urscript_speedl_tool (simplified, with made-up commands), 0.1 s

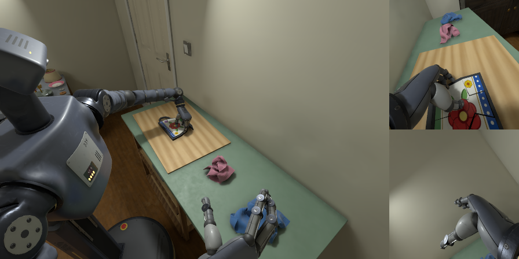R 63 339 183, 18 5 98, 90 -41 -14, 96, tips 15 -12 123, 21 106 124, 4 106 125, -13 107 122, -28 104 102. L -116 764 904, -28 94 -20, -72 -7 69, 36, tips 15 -11 125, 15 -81 126, 6 -43 73, -10 -41 63, -22 -40 57. Camera 1594, -2 65 76, 100 3 0

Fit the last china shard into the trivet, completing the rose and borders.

right: speedl(in_tool([0.000, 0.000, 0.000, 0.00, 0.00, 0.00]), a=5)
right: rq_move(0)
right: set_thumb([0.000, 0.000, 0.000])
right: set_index([0.000, 0.000, 0.000])
right: set_middle([0.000, 0.000, 0.000])
right: set_ring([0.000, 0.000, 0.000])
right: set_little([0.000, 0.000, 0.000])
left: speedl(in_tool([0.000, 0.000, 0.000, 0.00, 0.00, 0.00]), a=5)
left: rq_move(161)
left: set_thumb([0.000, 0.000, 0.000])
left: set_index([0.000, 0.000, 0.000])
left: set_middle([0.000, 0.000, 0.000])
left: set_ring([0.000, 0.000, 0.000])
left: set_little([0.000, 0.000, 0.000])
